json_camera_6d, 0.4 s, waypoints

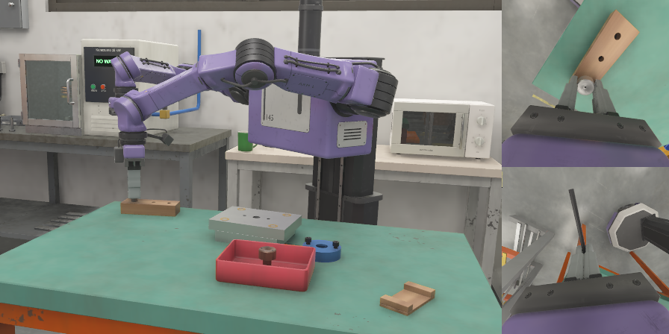R -366 -82 1530, -2 98 18, 91 -5 42, 5. L -295 63 1305, -2 98 18, 27 17 -95, 31. Base. Camera 360, 2 -98 -18
{"right": {"position": [-0.366, -0.082, 1.530], "rotation": [-0.421, -0.173, 0.890, 0.907, -0.054, 0.419], "gripper": 0.005}, "left": {"position": [-0.295, 0.063, 1.305], "rotation": [0.961, -0.026, 0.274, 0.274, 0.175, -0.946], "gripper": 0.031}, "base": [0.000, 0.000, 0.000]}

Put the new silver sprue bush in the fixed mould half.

{"right": {"position": [-0.366, -0.082, 1.530], "rotation": [-0.421, -0.174, 0.890, 0.907, -0.053, 0.419], "gripper": 0.000}, "left": {"position": [-0.294, 0.015, 1.296], "rotation": [0.961, -0.026, 0.274, 0.274, 0.175, -0.946], "gripper": 0.000}, "base": [0.000, 0.000, 0.000]}
